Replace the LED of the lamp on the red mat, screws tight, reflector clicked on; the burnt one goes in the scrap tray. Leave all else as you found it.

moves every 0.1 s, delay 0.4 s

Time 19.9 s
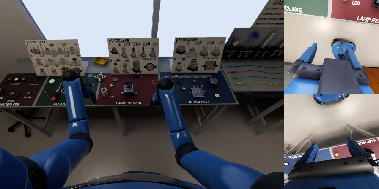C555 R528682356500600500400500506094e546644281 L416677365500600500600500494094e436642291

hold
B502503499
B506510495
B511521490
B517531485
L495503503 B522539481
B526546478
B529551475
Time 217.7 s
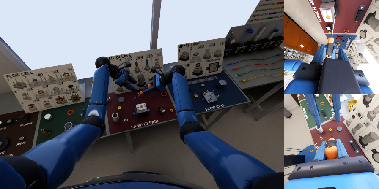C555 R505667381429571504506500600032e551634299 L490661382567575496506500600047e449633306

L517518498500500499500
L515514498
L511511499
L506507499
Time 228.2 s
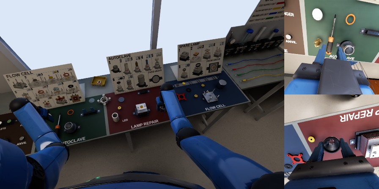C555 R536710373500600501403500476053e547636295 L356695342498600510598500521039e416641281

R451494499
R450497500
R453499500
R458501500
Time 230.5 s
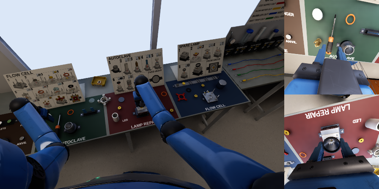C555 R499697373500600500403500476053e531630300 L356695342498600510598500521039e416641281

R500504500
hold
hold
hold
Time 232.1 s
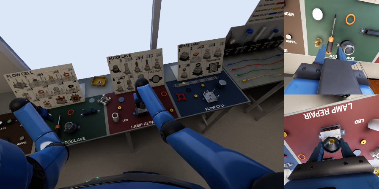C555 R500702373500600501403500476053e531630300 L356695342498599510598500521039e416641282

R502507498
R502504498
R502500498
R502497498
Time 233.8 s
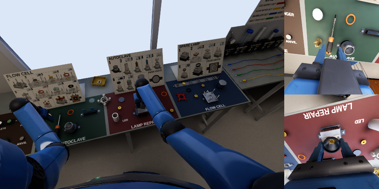C555 R500702373500600500403500476053e531630300 L356695342498600510598500521039e416641281

hold
hold
hold
R500491499
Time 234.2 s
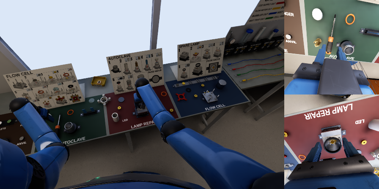C555 R500702373500600500403500476070e531629300 L356695342498600510598500521039e415641281

R500481500
R500470500
R500464499
R500468500
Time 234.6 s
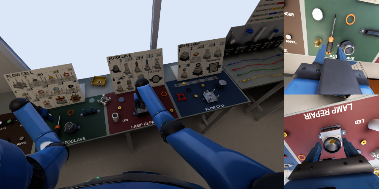C555 R500702372500600500403500476070e531629300 L356695342498600510598500521039e416641281

R500478500
R501489500
hold
R500499500
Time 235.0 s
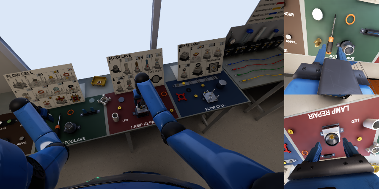C555 R500690372500600500403500476070e532631299 L356695342498600510598500521039e416641281

hold
hold
hold
hold
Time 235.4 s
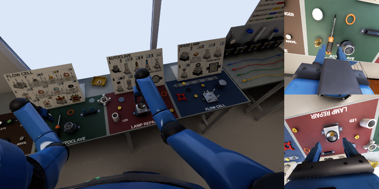C555 R500684373500600500403500476070e532630299 L356695342498600510598500521039e416641281

hold
hold
hold
hold
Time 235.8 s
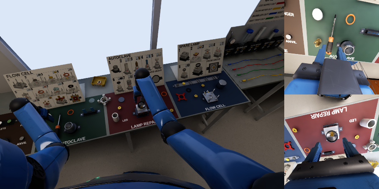C555 R500684373500600500403500476070e531630299 L356695342498600510598500521039e416641281

hold
hold
hold
hold
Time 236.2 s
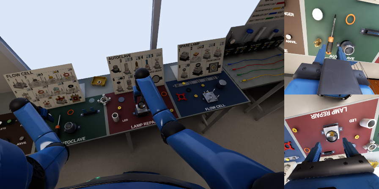C555 R500684373500600500403500476070e531630299 L356695342498600510598500521039e416641281

done
